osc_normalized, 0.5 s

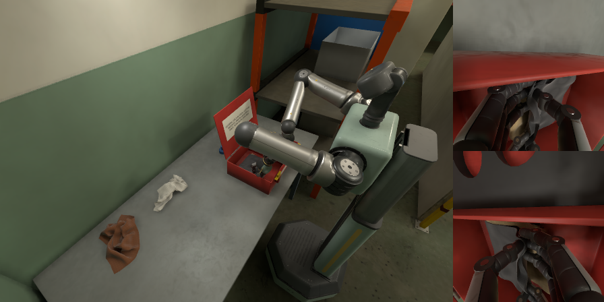R 450 -71 55, 37 3 -93, -93 0 -37, 2, tips 0 -16 143, 23 -5 144, 0 3 147, -23 -4 145. L 452 67 55, 37 -3 -93, 93 -1 37, 0, tips 0 14 144, 23 0 145, 0 -4 148, -23 4 144. Base. Camera 119 840 1016, 42 -59 -69, -82 -57 -1

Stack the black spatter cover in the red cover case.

[-0.051, 0.000, -0.045, 0.000, 0.000, 0.000, 0.99, 0.000, 0.000, 0.000, 0.000, 0.000, 0.000, 0.000, 0.000, 0.000, 0.000, 0.000, 0.000, -0.051, 0.002, -0.046, 0.000, 0.000, 0.000, 1.00, 0.000, 0.000, 0.000, 0.000, 0.000, 0.000, 0.000, 0.000, 0.000, 0.000, 0.000, 0.000, 0.000, 0.000, 0.000]
